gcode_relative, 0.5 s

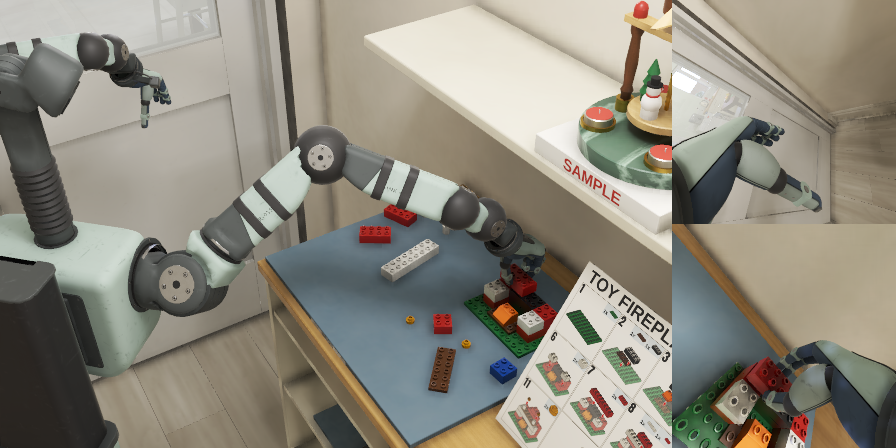R 343 -714 81, 1 0 -100, 71 -70 1, 26, tips 12 20 104, 19 59 105, 5 58 105, -8 36 47. L 516 59 234, 0 0 -100, -100 0 0, 81, tips 13 10 103, 18 -89 104, 3 -89 105, -11 -90 102. Base. Camera -806 -761 1063, 75 25 -61, 28 -96 -5

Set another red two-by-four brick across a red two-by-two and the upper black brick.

T1 G91 G1 X-0.1 Y-0.8 Z-1.4 A-0.3 B-0.1 C-0.5 S11.8
T2 G91 G1 X-0.2 Y0.4 Z0.1
